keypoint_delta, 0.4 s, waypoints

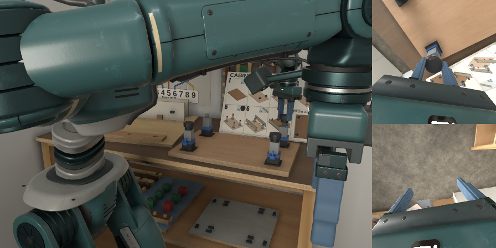R 153 189 322, 0 100 0, 36 0 93, 110. L 379 324 1189, -1 100 0, -39 0 92, 39. Base. Camera 462, 0 29 96, 100 0 0

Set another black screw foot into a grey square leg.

R500500500 L500514501503500490497499506 B501500500
